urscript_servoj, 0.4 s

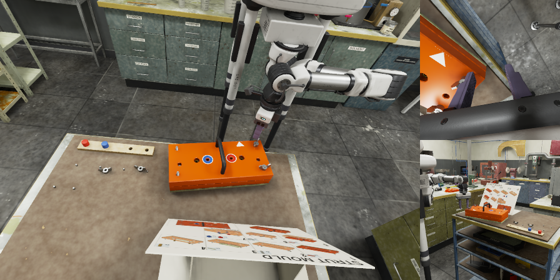R joints -53 106 72 136 67 91 30, 532 -102 109, 0 0 -100, -90 43 0, 50. Torso joints 627. Base. Camera 1061 -317 649, -65 5 -76, -4 99 10
servoj([-0.9261, 1.8418, 1.2570, 2.3795, 1.1630, 1.5810, 0.5216])
rq_move(139)
set_torso([0.627])
set_base([0.000, 0.000, 0.0000])

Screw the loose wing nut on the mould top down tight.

servoj([-0.9697, 1.8300, 1.2879, 2.3110, 1.1874, 1.5994, 0.5541])
set_base([0.000, 0.000, 0.0002])
